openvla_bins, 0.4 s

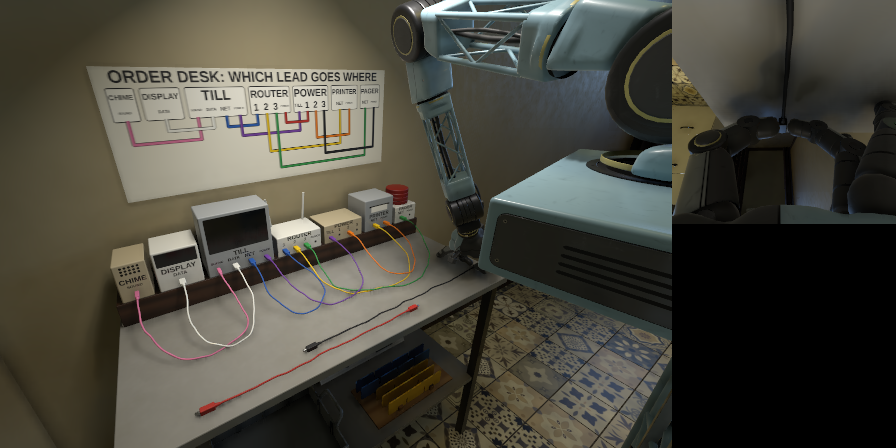R 467 140 1040, 39 66 64, -56 -38 73, 9, tips 0 -18 159, 30 118 162, 0 15 161, -30 94 176. Base. Camera 1366, -2 -92 -40

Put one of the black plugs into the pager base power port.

130 130 129 127 129 127 2 128 132 127 128 134 123 128 125 127 128 151 112 128 128 128
